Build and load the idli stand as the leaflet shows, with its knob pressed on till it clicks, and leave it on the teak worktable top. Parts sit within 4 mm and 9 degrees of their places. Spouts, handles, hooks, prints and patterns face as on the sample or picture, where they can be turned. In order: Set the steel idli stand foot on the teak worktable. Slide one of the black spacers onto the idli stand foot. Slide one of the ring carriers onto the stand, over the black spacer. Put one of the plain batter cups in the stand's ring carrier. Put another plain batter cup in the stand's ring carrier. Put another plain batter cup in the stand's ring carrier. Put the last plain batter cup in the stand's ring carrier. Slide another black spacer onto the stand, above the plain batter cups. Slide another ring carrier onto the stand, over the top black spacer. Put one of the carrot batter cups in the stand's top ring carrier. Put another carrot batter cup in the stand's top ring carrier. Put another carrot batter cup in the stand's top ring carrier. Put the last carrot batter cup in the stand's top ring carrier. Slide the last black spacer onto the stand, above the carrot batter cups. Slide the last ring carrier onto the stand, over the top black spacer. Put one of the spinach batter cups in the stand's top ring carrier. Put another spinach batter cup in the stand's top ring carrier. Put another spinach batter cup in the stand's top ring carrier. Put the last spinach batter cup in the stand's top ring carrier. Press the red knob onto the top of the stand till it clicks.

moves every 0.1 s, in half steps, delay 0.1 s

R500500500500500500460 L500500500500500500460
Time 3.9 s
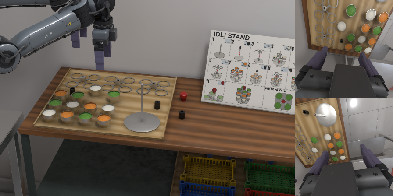C530 R469689632500600500485500401094e398659582 L440700700500600500485500401094e351654692

R500506494500498497460 L506500492501504496460
R500516483499494493460 L513502479504512493460
R499526467497492489500 L519502465506518489500
R499532459497488483460 L525502456507522485460
R496540453497484480464 L527500445507526482464
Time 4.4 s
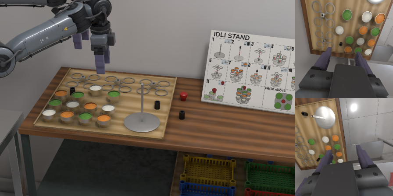C530 R469693627507600499490499401064e396660577 L443701694507600503476505403064e350653697

R495544449497482480500 L528500439506528480500
R494544448497480480500 L526498435503530480500
R491544448497478480500 L526496430502530482500
R488544450496476482500 L522494425500532480500
R486542452497476483500 L519492425500532480500
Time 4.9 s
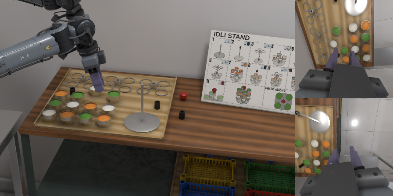C530 R467705613526597499508497400035e384663560 L450700677526597504452516414035e358651722

R484540455499474484500 L515492424499532482500
R481538455497474486500 L512492421496534484500
R478536457499474487500 L507490418495534486500
R474536459500474489500 L502490414495534486500
R475534463500474489500 L499492419493534487500
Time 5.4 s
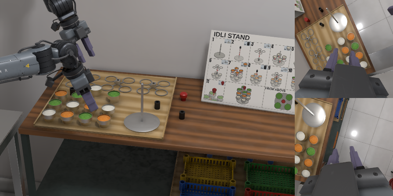C530 R462716601538592505532492406035e371660543 L452698655540591491431524432035e390646742

R472532463502472490500 L492492418492534489500
R468530464503472492500 L483490416492534491500
R468528467501472493500 L483490419490534493500
R465528467501472493500e481470446 L474494419487536496500
R462526467503472494500 L471494425489536497500
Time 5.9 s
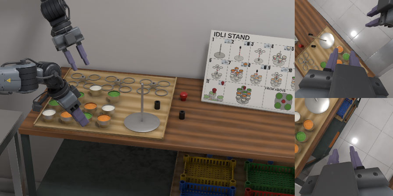C530 R453724592543589517555489417035e361655530 L449695633542586470415526455035e413644740

R459524470504470496500 L465496427487534498500
R459524473506470497500 L461498432489534500500
R458524471506472497500 L457500439489534503500
R456522473507472499500 L453502443489534506500
R454520473508472500500 L447506451490534507500e503512477
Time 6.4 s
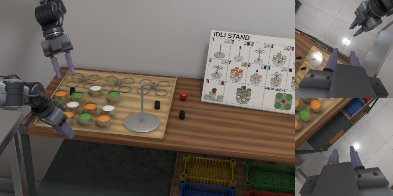C530 R442731583540586532575490435035e356646517 L438695615529581449404523482035e411650732

R455520471508472500500 L444508460491534508500
R451520473507472501500 L441512471493534513500
R448520473508472503500 L439516481496534516500
R452516474511474503500 L439518492498532516500
R456514475510478504500 L441518505501530518500
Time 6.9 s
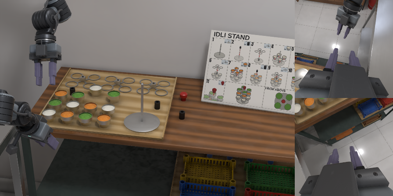C530 R428737576528583549590495456035e356638508 L422698606502579439402512513035e412652727

R462512481508480503500 L449516514503526517500
R470510484507484504500 L464514515504518513500
R480506488506490503500 L477508511504510510500
L491502506
R497502500
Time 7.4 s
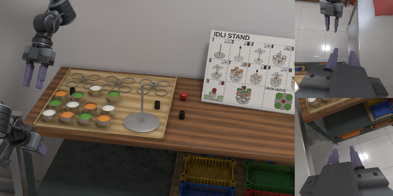C530 R420739572519580557595500469035e357634505 L412701609482580442405500530035e415652724

hold
hold
B501499502
B502497506
B504495513
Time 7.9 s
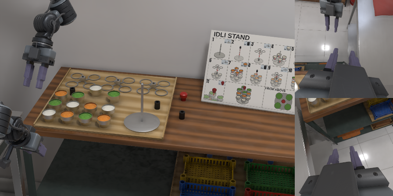C530 R420739572518580558595500470035e358634505 L412701609482580443404500530035e416652724

B507492519
B510489526
B512486532
B514484537
B516482543
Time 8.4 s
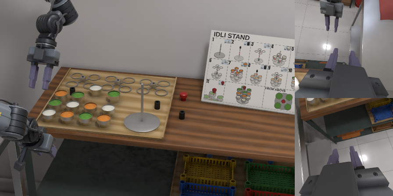C530 R430739570513580559598500479035e372634498 L418701607487580441402500520035e411652722

B518479548
B520477554
B521476558
B523474563
B525472567
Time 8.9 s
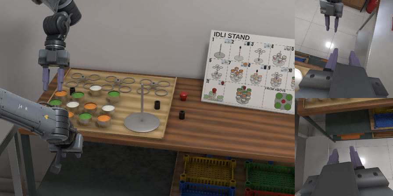C530 R450739570501580560600500499035e406634488 L431701603499580440400500500035e402652715

B527471570
B528470574
B530468577
B531467579
B531467581
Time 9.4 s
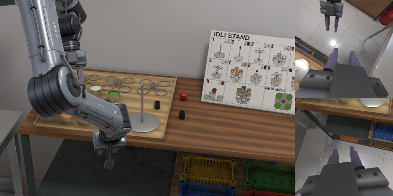C530 R478739576484580558596500527035e457634485 L450701603516580442404499472035e391652703

B531467582
B532466583
B532466583
B532466584
B532466583
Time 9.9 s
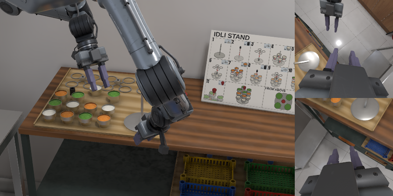C530 R506739593466580550583500556035e514634500 L471701609534580450417500444035e384652686

B531466582
B531467580
B530468578
B529469576
B528470573
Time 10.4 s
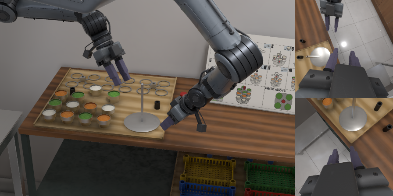C530 R526739616452580537562500579035e563634530 L488701621547580463439500421035e382652667

B526471569
B525473566
B523475562
B521476557
B519478552
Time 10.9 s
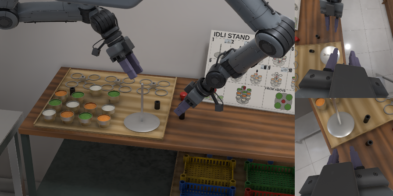C530 R537739640445580524540500592035e595634567 L499701635555580476461500408035e385652652

B518480547
B516482542
B513485536
B510487530
B508490524
